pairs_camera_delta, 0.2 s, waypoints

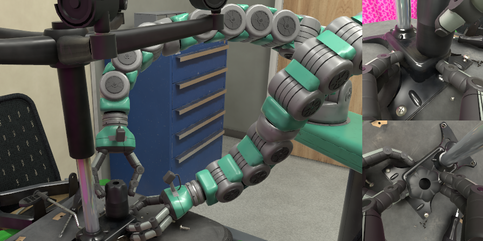R -148 160 884, 5 98 -20, -93 -3 -36, 52, tips 0 -35 146, 12 34 147, -12 35 147. L -116 234 900, -91 36 -19, -31 -32 90, 53, tips 0 29 145, 12 -37 146, -12 -45 146. Camera 1281, 1 -94 -33

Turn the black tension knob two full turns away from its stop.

R: position x=+0 y=+0 z=+0 grip=-8 thumb thumb_x=+0 thumb_y=+5 thumb_z=+0 index index_x=+0 index_y=-5 index_z=+0 middle middle_x=+0 middle_y=-5 middle_z=+0 | L: position x=-2 y=+0 z=+1 rotation rx=+0.0 ry=+0.2 rz=+0.1 grip=-15 thumb thumb_x=+0 thumb_y=-3 thumb_z=-1 index index_x=+0 index_y=+6 index_z=+0 middle middle_x=+0 middle_y=+7 middle_z=+0
